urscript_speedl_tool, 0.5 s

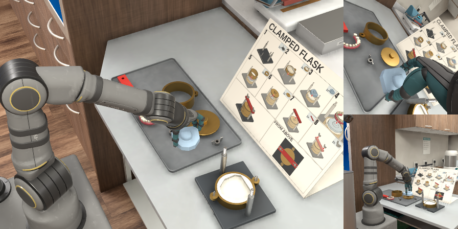R 34 941 840, 0 100 0, 68 0 73, 72, tips 13 -1 105, 18 84 105, 4 84 105. Base. Camera 1038, 0 72 70, 100 0 0

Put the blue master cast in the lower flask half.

speedl(in_tool([-0.130, 0.007, -0.095, 0.00, 0.01, 0.73]), a=5)
rq_move(74)
set_thumb([0.000, 0.000, 0.000])
set_index([0.000, 0.000, 0.000])
set_middle([0.000, 0.000, 0.000])
set_base([0.000, 0.000, 0.000])
